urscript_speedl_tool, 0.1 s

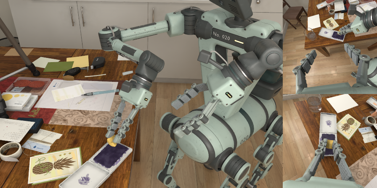R -81 553 616, -45 74 -49, -74 0 67, 20. L 87 414 522, -71 71 3, 4 0 100, 96. Camera 628, 0 55 83, 100 0 0

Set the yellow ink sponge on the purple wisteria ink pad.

speedl(in_tool([0.002, 0.002, 0.007, 0.00, 0.00, 0.00]), a=5) # right
rq_move(211) # right
speedl(in_tool([0.000, 0.000, 0.000, 0.00, 0.00, 0.00]), a=5) # left
rq_move(45) # left
